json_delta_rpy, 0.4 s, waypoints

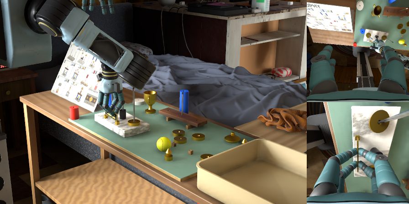R 383 -71 85, 4 6 -100, 99 -13 3, 0, tips 19 -6 130, 19 6 130, -19 6 131, -19 -6 131. L 467 99 442, 0 0 -100, 0 -100 0, 112, tips 19 66 131, 19 -66 131, -19 -66 131, -19 66 131. Base. Camera -628 -1339 654, 66 68 -31, 72 -70 0

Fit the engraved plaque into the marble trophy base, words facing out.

{"right": {"position": {"x": -0.6, "y": -1.9, "z": -3.8}, "rotation": {"roll": -1.8, "pitch": 0.4, "yaw": 0.0}, "thumb": {"thumb_x": 0.0, "thumb_y": 26.2, "thumb_z": -18.0}, "index": {"index_x": 0.0, "index_y": -41.0, "index_z": -37.3}, "middle": {"middle_x": 0.0, "middle_y": -41.0, "middle_z": -39.2}, "ring": {"ring_x": 0.0, "ring_y": 41.1, "ring_z": -37.4}}, "left": {"position": {"x": 0.3, "y": -0.1, "z": -0.1}}}
